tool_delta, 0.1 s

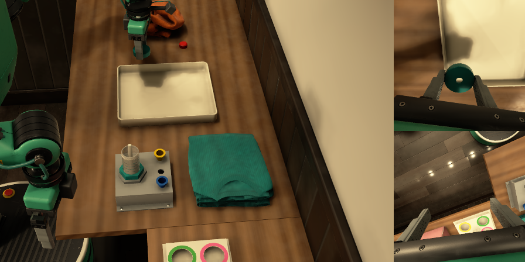R -235 810 559, 0 100 0, 11 0 99, 110. L -138 952 1263, 1 100 1, -10 1 -99, 51. Base. Camera 1077, 2 72 70, 100 -3 0

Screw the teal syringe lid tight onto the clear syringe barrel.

R500500500500500500500 L506551481499500480494 B500500500
